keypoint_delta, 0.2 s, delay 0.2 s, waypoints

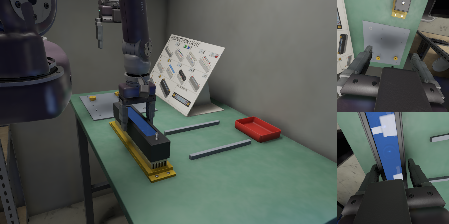R -76 334 689, 0 100 1, 88 0 48, 70. L -176 141 910, 0 100 -1, -88 0 -47, 94. Base. Camera 405, 2 39 92, 100 -5 0

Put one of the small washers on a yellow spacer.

R500470501500499499500501497 L510520509496500501504500503 B500500500
